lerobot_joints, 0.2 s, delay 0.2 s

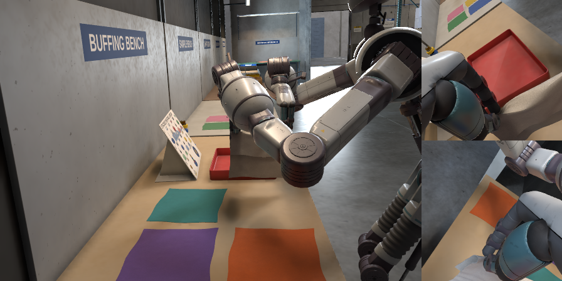R joints 84 24 -63 129 82 -80 -7, 407 127 270, 0 0 -100, -23 97 0, 0, tips 21 51 152, 29 67 154, 6 66 153. L joints 66 49 -31 118 88 -87 -24, 595 174 269, 0 0 -100, -23 97 0, 0, tips 22 -51 151, 29 -70 154, 6 -68 152. Torso joints 490. Base. Camera 208 1539 586, 33 -91 -24, -94 -33 -5
{"right_j1.pos": 84.0, "right_j2.pos": 24.4, "right_j3.pos": -63.1, "right_j4.pos": 129.3, "right_j5.pos": 82.4, "right_j6.pos": -79.9, "right_j7.pos": -6.5, "right_grip.pos": 0, "right_thumb_x.pos": 20.7, "right_thumb_y.pos": 50.6, "right_thumb_z.pos": 152.0, "right_index_x.pos": 29.3, "right_index_y.pos": 66.8, "right_index_z.pos": 154.3, "right_middle_x.pos": 5.7, "right_middle_y.pos": 65.7, "right_middle_z.pos": 152.7, "left_j1.pos": 65.6, "left_j2.pos": 48.8, "left_j3.pos": -30.9, "left_j4.pos": 117.6, "left_j5.pos": 88.0, "left_j6.pos": -86.5, "left_j7.pos": -24.2, "left_grip.pos": 0, "left_thumb_x.pos": 22.2, "left_thumb_y.pos": -51.4, "left_thumb_z.pos": 151.1, "left_index_x.pos": 29.5, "left_index_y.pos": -69.6, "left_index_z.pos": 153.5, "left_middle_x.pos": 5.8, "left_middle_y.pos": -68.0, "left_middle_z.pos": 152.5, "t1.pos": 489.7, "forward.pos": 0.0, "left.pos": 0.0, "turn_left.pos": 0.0}

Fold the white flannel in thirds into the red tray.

{"right_j1.pos": 83.8, "right_j2.pos": 29.7, "right_j3.pos": -61.0, "right_j4.pos": 128.5, "right_j5.pos": 86.6, "right_j6.pos": -79.7, "right_j7.pos": -12.0, "right_grip.pos": 0, "right_thumb_x.pos": 23.3, "right_thumb_y.pos": 64.4, "right_thumb_z.pos": 147.0, "right_index_x.pos": 28.9, "right_index_y.pos": 55.8, "right_index_z.pos": 150.2, "right_middle_x.pos": 5.9, "right_middle_y.pos": 64.3, "right_middle_z.pos": 151.9, "left_j1.pos": 69.1, "left_j2.pos": 43.4, "left_j3.pos": -34.4, "left_j4.pos": 114.7, "left_j5.pos": 84.3, "left_j6.pos": -87.2, "left_j7.pos": -22.4, "left_grip.pos": 0, "left_thumb_x.pos": 23.6, "left_thumb_y.pos": -61.8, "left_thumb_z.pos": 147.4, "left_index_x.pos": 29.2, "left_index_y.pos": -61.2, "left_index_z.pos": 150.4, "left_middle_x.pos": 6.0, "left_middle_y.pos": -66.4, "left_middle_z.pos": 151.6, "t1.pos": 489.8, "forward.pos": 0.0, "left.pos": -0.1, "turn_left.pos": 0.0}
